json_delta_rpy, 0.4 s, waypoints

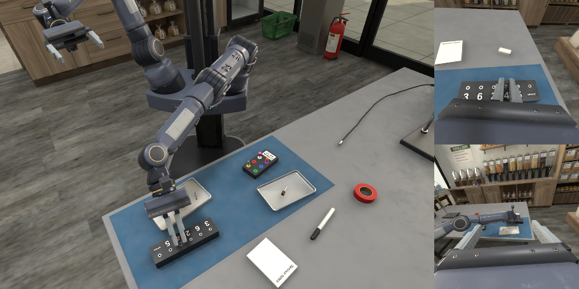R 443 -246 378, 64 74 -22, 75 -66 -3, 110. L 826 91 52, 68 39 -62, 50 -87 0, 11. Camera 1159 259 701, -73 -12 -68, -12 99 -4

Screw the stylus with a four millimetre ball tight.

{"right": {"rotation": {"roll": -0.1, "pitch": -0.1, "yaw": 0.0}}, "left": {"position": {"x": 0.0, "y": 0.2, "z": -1.0}, "grip": 0.03}}
